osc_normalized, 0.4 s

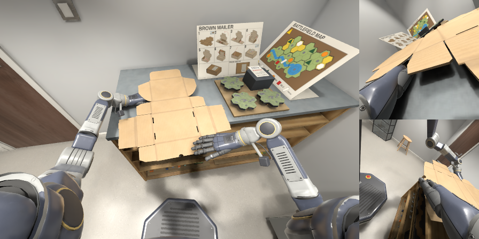R 354 -143 815, 0 10 -100, -2 100 10, 30, tips 56 104 74, 27 144 97, 4 154 102, -18 147 94, -40 123 85. L 635 221 798, 22 -34 -91, -49 77 -41, 30, tips 55 -104 74, 27 -144 96, 5 -153 102, -18 -145 97, -40 -123 85. Base. Head 3 51. Camera 109 5 1366, 62 4 -78, 6 -100 0

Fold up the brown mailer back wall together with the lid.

[0.148, 0.153, 0.192, 0.116, -0.007, -0.061, 0.39, 0.000, 0.000, 0.000, 0.000, 0.000, 0.000, 0.000, 0.000, 0.000, 0.006, -0.020, 0.023, 0.000, 0.000, 0.000, 0.000, 0.000, 0.000, 0.000, 0.000, 0.000, 0.38, 0.000, 0.000, 0.000, 0.000, 0.000, 0.000, 0.000, 0.000, 0.000, 0.000, 0.000, 0.000, 0.000, 0.000, 0.000, 0.000, 0.000, 0.000, 0.000, 0.000]
